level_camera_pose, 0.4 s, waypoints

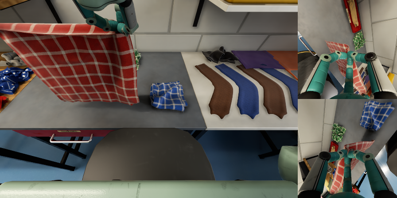R -59 82 262, 0 77 64, -21 63 -75, 0, tips 0 -9 144, 3 6 143, -7 5 144. L -351 83 262, 1 77 64, -19 -62 76, 1, tips 0 8 142, 4 -7 141, -9 3 141. Base. Head 0 52. Camera 1207, 0 78 62, 100 0 0
R485521315500577564479563425000t500500500i500500500m500500500 L412521315501577564481438576001t500500500i500500500m500500500 B500500500 E500500

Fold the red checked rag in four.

R486521315500577564479563425023t500522485i477483478m527483476 L412521316500577564481438576017t500483489i479516480m527507481
